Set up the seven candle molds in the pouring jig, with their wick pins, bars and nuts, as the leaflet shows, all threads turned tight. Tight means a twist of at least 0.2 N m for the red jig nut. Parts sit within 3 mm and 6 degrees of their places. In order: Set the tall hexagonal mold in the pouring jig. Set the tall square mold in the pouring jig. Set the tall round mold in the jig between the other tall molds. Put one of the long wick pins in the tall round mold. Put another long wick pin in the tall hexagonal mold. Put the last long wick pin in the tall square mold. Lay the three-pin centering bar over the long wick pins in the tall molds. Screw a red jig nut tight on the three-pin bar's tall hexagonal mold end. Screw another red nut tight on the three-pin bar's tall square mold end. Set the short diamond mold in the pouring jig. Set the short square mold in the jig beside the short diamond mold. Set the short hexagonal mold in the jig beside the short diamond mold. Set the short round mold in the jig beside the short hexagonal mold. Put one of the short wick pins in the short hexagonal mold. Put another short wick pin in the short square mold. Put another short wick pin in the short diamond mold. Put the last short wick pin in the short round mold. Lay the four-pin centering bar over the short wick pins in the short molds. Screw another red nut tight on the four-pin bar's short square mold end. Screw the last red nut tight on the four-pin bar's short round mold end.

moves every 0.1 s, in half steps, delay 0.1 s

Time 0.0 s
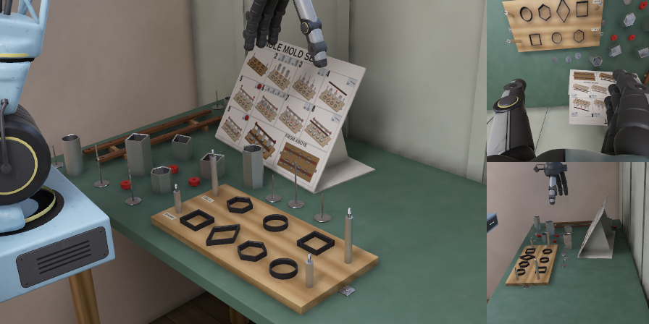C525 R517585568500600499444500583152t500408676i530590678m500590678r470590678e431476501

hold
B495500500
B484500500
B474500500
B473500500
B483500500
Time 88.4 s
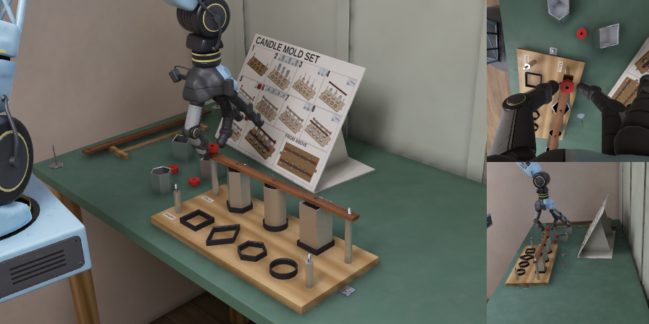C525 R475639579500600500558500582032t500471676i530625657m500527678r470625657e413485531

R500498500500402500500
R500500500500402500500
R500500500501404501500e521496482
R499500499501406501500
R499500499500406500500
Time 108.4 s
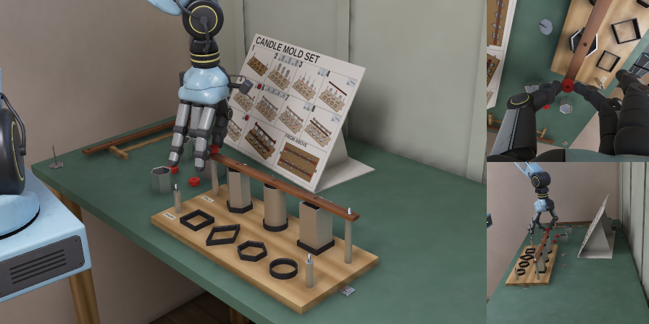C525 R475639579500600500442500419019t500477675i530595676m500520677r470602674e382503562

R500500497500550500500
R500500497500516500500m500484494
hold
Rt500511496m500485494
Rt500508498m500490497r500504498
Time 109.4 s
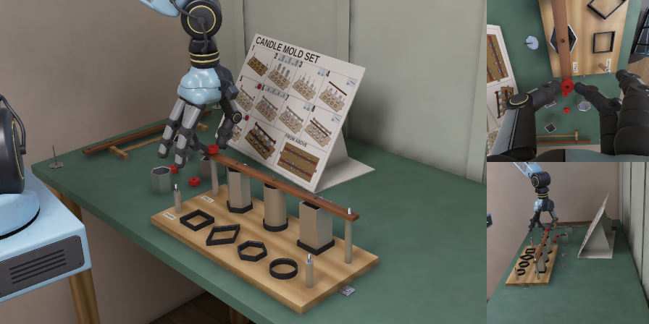C525 R475639579500600500416500445023t500475676i530595676m500521678r470602674e377508566

R501498499500418500500t500496500i500506498m500504500r500503498
R501498499500404500500t500495500m500504500r500504498
R500498500500402500500i500504498
R500498500500402500500t500499500i500511494r500509494e536464459
R501498499501402499500i500515490m500501500
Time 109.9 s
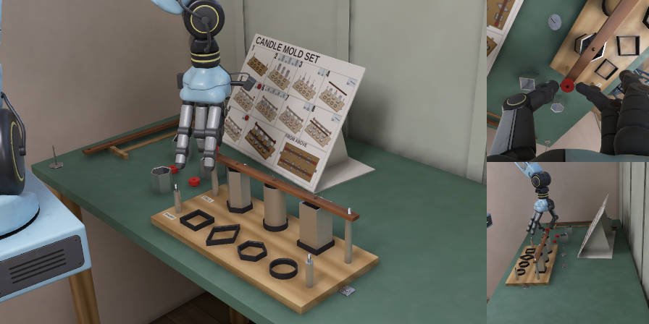C525 R475639579500600500478500402032t500470676i530600674m500525678r470605672e385500558

R500500500501400499500i500516489m500501500r500513490
R500500500500398500500i500514490r500508494
R503498500500398500500i500510492r500505496
R501498501500400500500i500506495r500505496
R500498500501400499500i500502498r500506495e532482466
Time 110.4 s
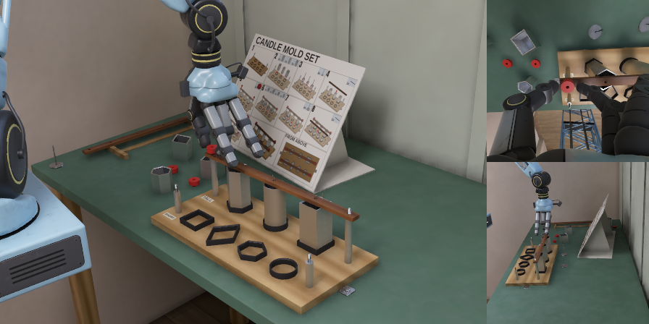C525 R476639579500600500565500424032t500471676i530621660m500526678r470617664e396491547

R500500500501400499500i500505496r500507494
R500500500500400500500
R500500500500400500500i500503497
R500498500500398500500
R500498500500400500500
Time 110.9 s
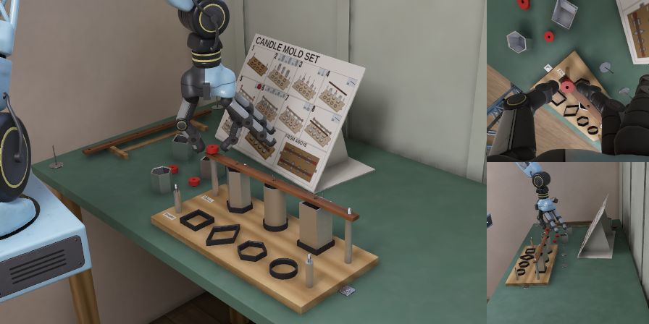C525 R476639579500600500600500507032t500471676i530624657m500526678r470624658e405487538

R500498500500402500500
R500500500500404500500
R500500500501404499500e520494480
R500500500501404499500
R497500500500404500500
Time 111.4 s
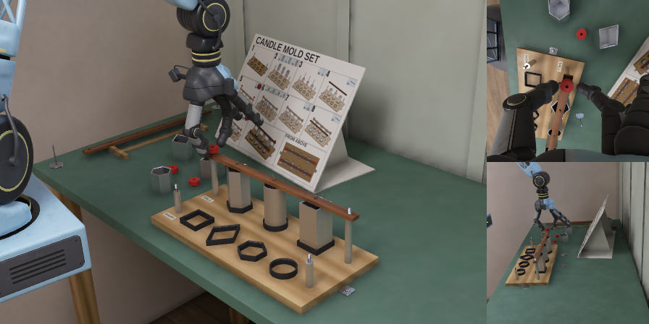C525 R476639579500600500556500583032t500471676i530625657m500526678r470624657e413485531

R500500500500404500500
R500500500500404500500
R500500500500404500500
R500500500500404500500
R500500500500404500500
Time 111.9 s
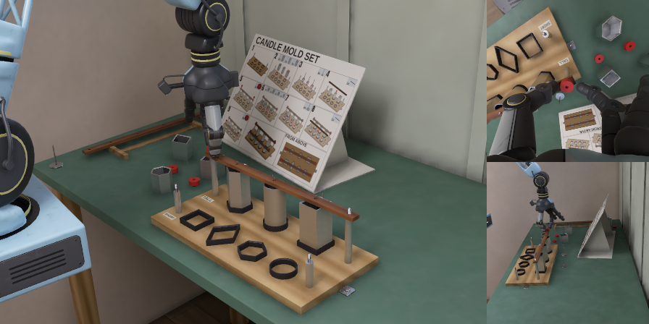C525 R475639579500600500471500596032t500471676i530625657m500526678r470624657e419484526

R500500500500412500500
R500500500500446500500
hold
hold
hold
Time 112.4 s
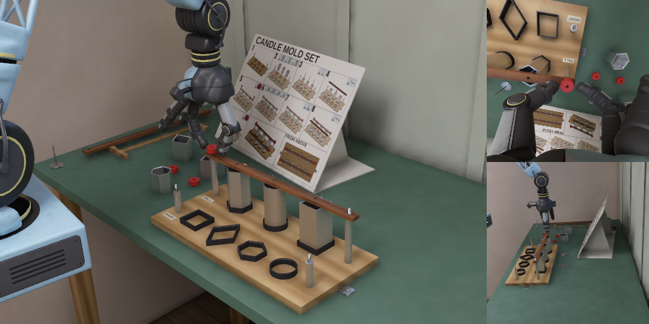C525 R475639579500600500428500569032t500471676i530625657m500526678r470624657e423483522

R500500497500504500500t500503500m500499500e493500504
R500502497500506500500t500506500m500496500
R499500499500506500500
R500500500500506500500t500505500m500496500
Rt500500499m500496500
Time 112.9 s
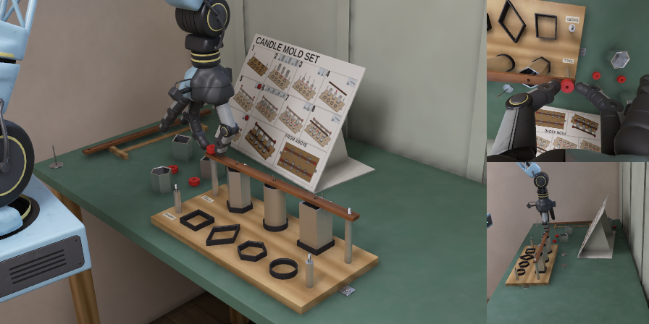C525 R475639579500600500431500572025t500475676i530625657m500523678r470624657e423483523

R500500500500504500500t500505498i500499501m500495498r500499500
R500500500500506500500t500510497i500493506m500488496r500496503
R500500500500512500500t500515495m500482493r500493506
R500500500500544500500i500492506m500482493r500492506
R500500500500578500500t500514495i500492506m500482493r500492506
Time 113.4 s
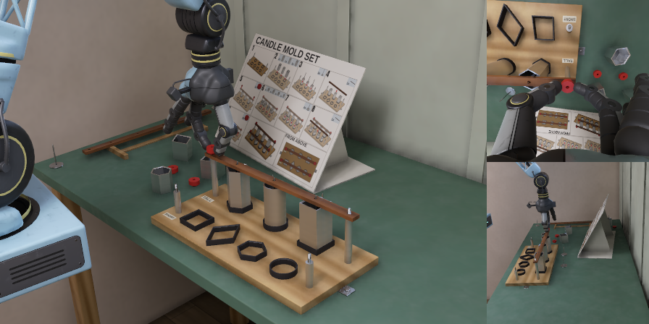C525 R475639579500600500438500578020t500477676i530619662m500520677r470620661e422483523

R499498501500596500500t500515495i500492506m500480492r500492506
R500498500500598500500i500492505r500492505
R500500500500598500500t500514495i500492505m500481493r500492505e473504524
R500500500500598500500i500492505m500482493r500492505
R501498501500598500500t500513496i500492505m500483494r500492505
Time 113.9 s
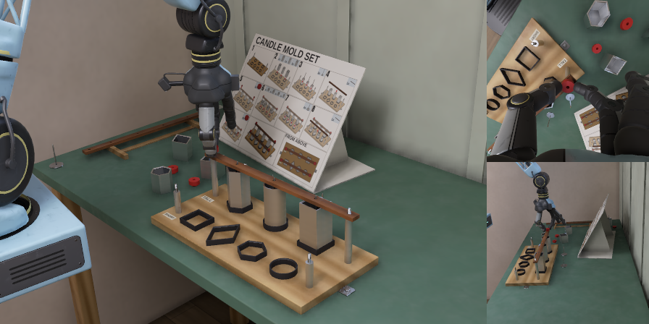C525 R475639579500600500520500598019t500477676i530607670m500520677r470607670e417484528

R501500501500598500500i500492505r500492505
R500500500500598500500t500512496i500494503m500484494r500494503
R500500500500598500500m500485495e470508527
R500500500500598500500t500511496m500486495
R500500500500598500500i500498501r500498501
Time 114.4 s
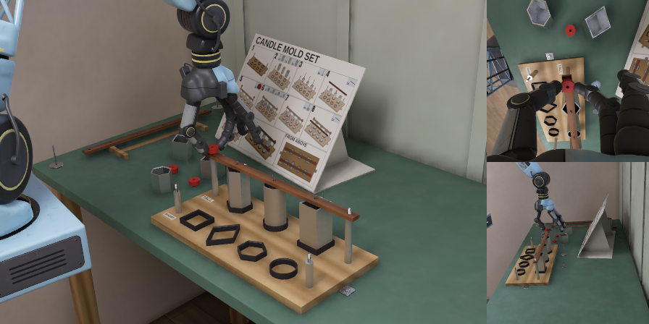C525 R475639579500600500589500545020t500477676i530597675m500520677r470597675e410486534

R501500499500598500500i500497501m500487495r500498501
R500500500500600500500t500510496e466512531
R500500500500602500500
R500500500500602500500r500499500
R501500499500602500500m500486495e463520536
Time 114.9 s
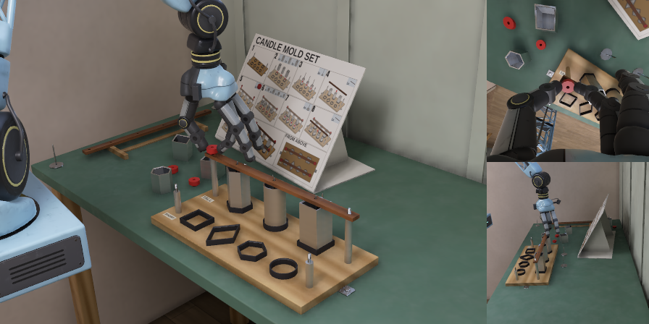C525 R475639579500600500590500456020t500477676i530594677m500520677r470596676e402489541

R501500499500602500500t500511496m500485494
R500500500500602500500t500512496
R500500500500602500500m500484494e457528542
R500500500500602500500
R499500499500602500500
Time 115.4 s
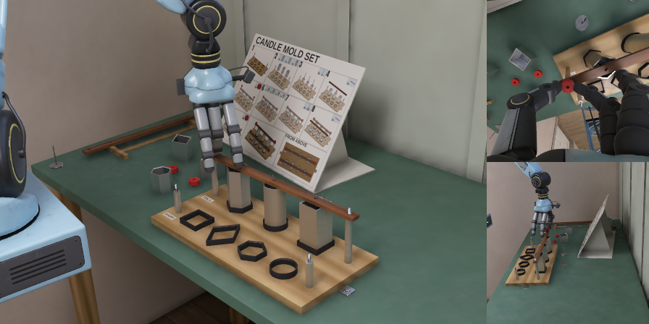C525 R475639579500600500517500402020t500477676i530594677m500520677r470595676e392494551

R499500499501600501500e457538545
R499500499501598501500
R500500500499598501500
R500500500499592501500
R499500499500558500500
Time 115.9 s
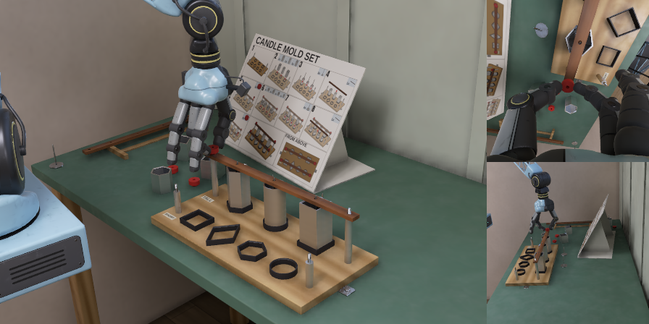C525 R475639579500600500433500426019t500477676i530594677m500520677r470595676e381504563

R499500499500522500500t500511496m500485495
hold
hold
R499498499500496500500t500508497m500489496
R499498499500494500500t500503499m500496499
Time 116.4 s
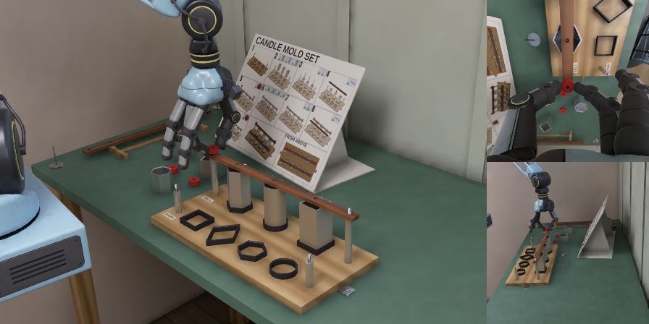C525 R475639579500600500421500439020t500477676i530594677m500520677r470595676e378508566

R499498499500494500500t500499500m500501500
R500498500500490500500
R501500499500458500500m500501500
R501502499500424500500t500500499m500501500
R501504499500406500500t500497500m500503500e537464464
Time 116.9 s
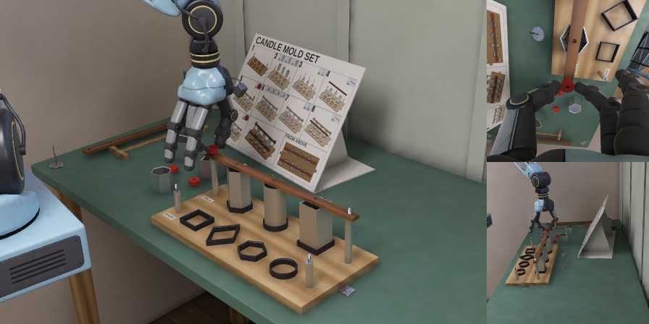C525 R475639579500600500437500422024t500475676i530594677m500522678r470595676e380505564

R501504499500402500500t500496500m500504500
R500504500500420500500t500496500
R500500500501458499500i500511494r500511494
Rt500499500i500519489r500519489
Ri500520488r500520488
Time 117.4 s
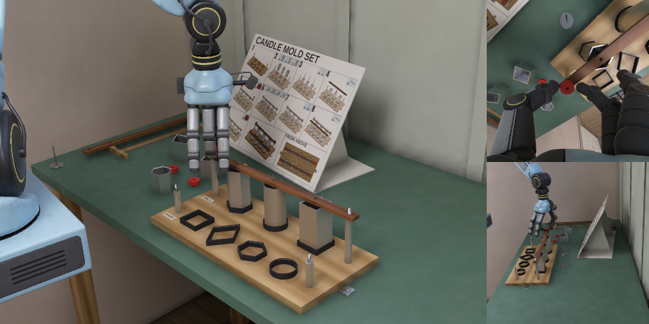C525 R475640578500600500495500400032t500471676i530599674m500526678r470600673e389498555

Ri500518488r500518488
R501500499500502500500t500504500i500514489m500497500r500514490
R499500499500504500500t500506500m500496500
R497502500500506500500i500505496m500496500
R497500500500506500500t500505500m500496500
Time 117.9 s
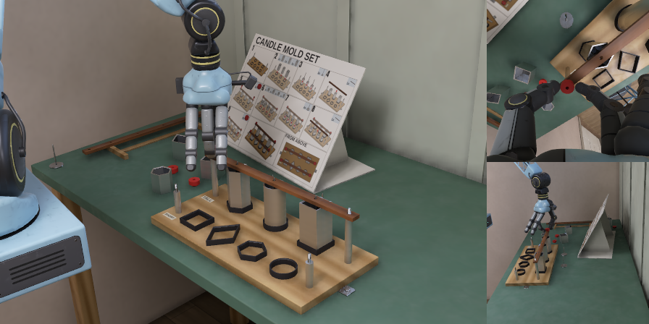C525 R475640578500600500493500400026t500474676i530623658m500524678r470624658e388498555

R500500500500506500500t500501500m500496500
R501500499500506500500m500496500
R501500499500506500500t500505499i500499501m500496499
R500500500500506500500t500513496i500494505m500485494r500498501
R500500500500518500500t500520492i500493506m500474488r500495504
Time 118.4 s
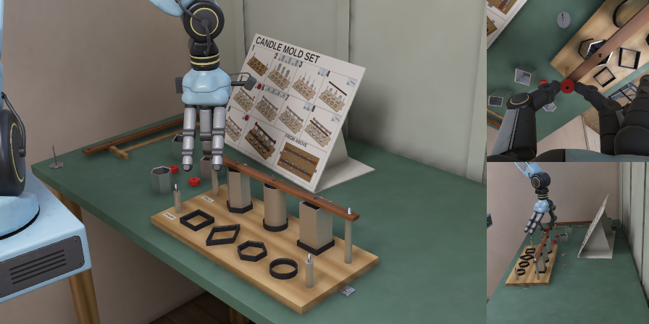C525 R475640579500600500488500401021t500476676i530625657m500521678r470623659e387498556

R500500500500542500500t500522491i500493506m500470486r500492506
R499500499500562500500t500522491i500492506m500470486r500493505e473528532
R499498499500572500500i500492506r500496503
R499500499501572501500i500492506r500499501
R499500499501572501500i500492505
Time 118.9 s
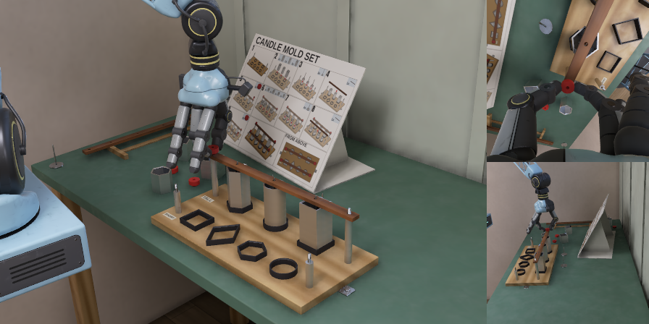C525 R475640579501600500445500417019t500478676i530613667m500520677r470607671e382503561

R500498497499574501500i500492505r500501499
R499498499499574501500i500493504e470542535
R499500499500574500500i500493504
R499500499500574500500r500497502
R499500499501560501500i500496502r500495503
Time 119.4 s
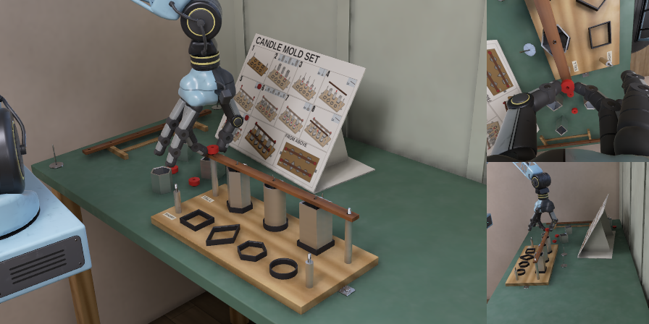C525 R475640579501600500405501468019t500477676i530602674m500520677r470608670e375512569

R497500497501534501500
Ri500498501r500498501
Ri500497501r500498501
hold
R499498493t500513496i500499500m500483494
R499496493t500501500i500502499m500498500r500501500
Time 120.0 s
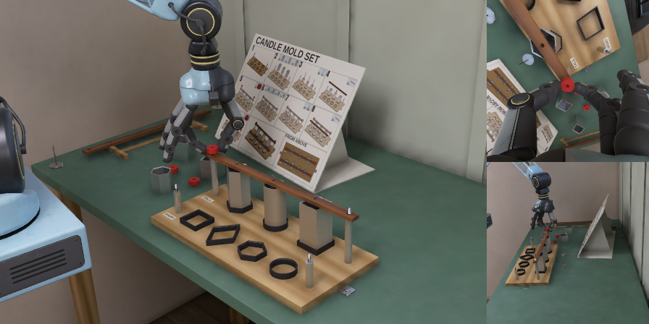C525 R475640580500600501401500488019t500477676i530596676m500519677r470603673e373516572

R497494491t500499500m500501500
R499492493
R500492494t500500499i500501500m500501499r500500499
Rr500502499
R499498499t500497499m500504499r500504498
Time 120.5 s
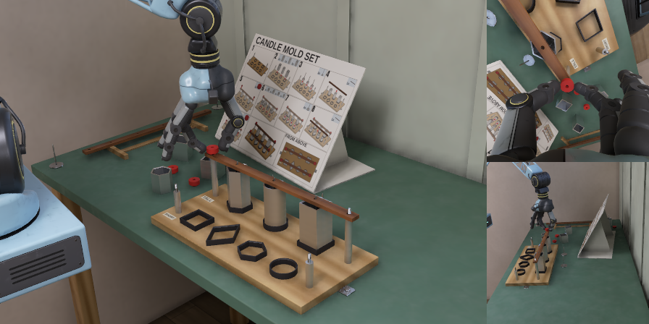C525 R475639579500600501401500489025t500474677i530598675m500522678r470604673e373515572

Rt500496499i500512493m500506500r500508494
Rt500496499i500516490r500514490
R500494500500498500500t500498500i500516490m500503501r500511492e491508506
R499472501500494500500i500514489r500513490e479512507
R496456507500482500500t500501500i500510492r500509492e472508500
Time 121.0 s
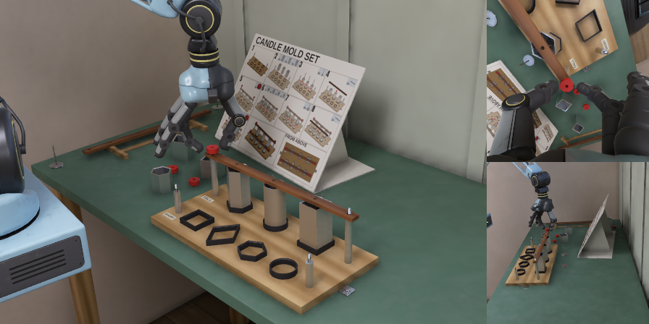C525 R475638579500600501401500488034t500470676i530613666m500527678r470615665e372515572

R490456515500460500500t500501500i500505496r500507494e480486483
R486470522500440500500i500503497e492468469
R483486528500430500500i500504496e502462467
R481498529500426500500e507466470
R481504529500424500500i500503497
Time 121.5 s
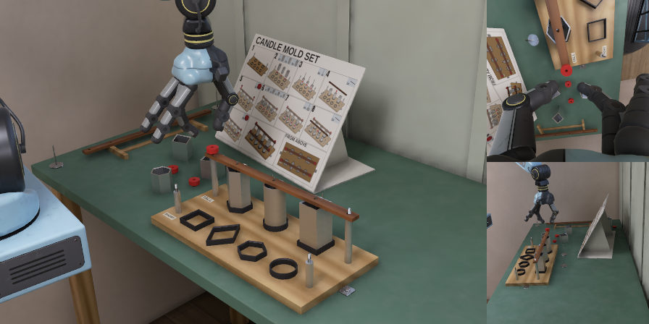C525 R472630583500600501413500450034t500470676i530621660m500528678r470624657e368511567

R480506528500426500500
R481504529501426499500
R481504529501426499500
R480504528500426500500
R480504528500426500500e524470471
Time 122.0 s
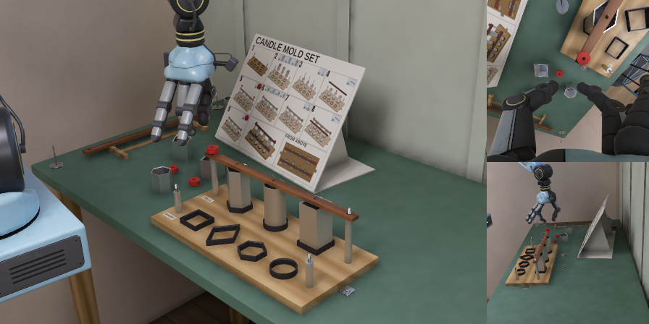C525 R467631591500600500465500406034t500470676i530624657m500528678r470624657e372503560

R480504531501426499500
R481504529501428499500
R481506529500428500500
R480506531500426500500
R481504529501426499500
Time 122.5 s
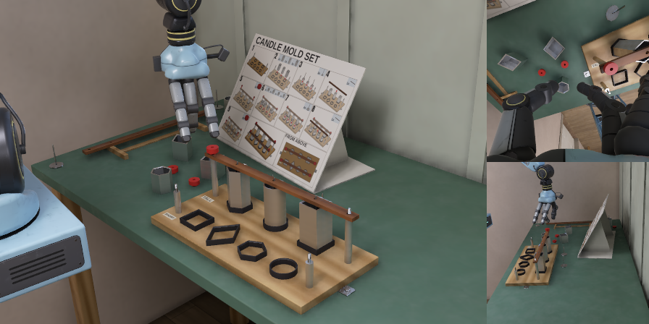C525 R462633599500600500532500405034t500470676i530624657m500528678r470624657e378497554

R480504528501426499500
R480510528500426500500
R480520528500428500500e520500503
R483534528501430501500e521508513
R481546527501432501500e525512517
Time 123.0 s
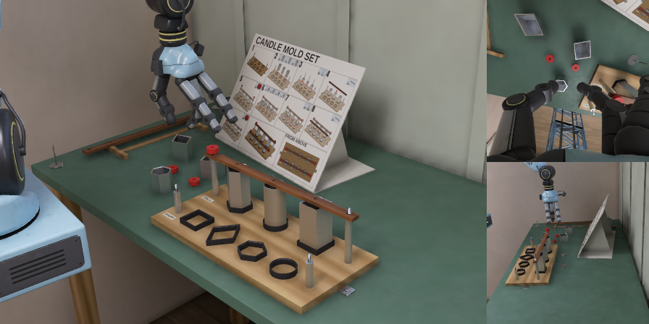C525 R457636607500600499585499447034t500470676i530624657m500528678r470624657e384495551

R484554527500434500500
R483556525501434499500
R483556525503434500500
R484554524503434500500
R484554524500434500500
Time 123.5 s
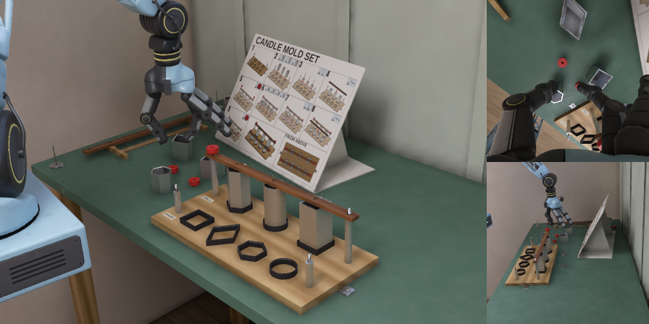C525 R452649614500600499600500507034t500470676i530624657m500528678r470624657e391499557

R484548524501440499500
R487538518503454500500
R491524511501470501500
R497510506500486500500
R499504501500496500500
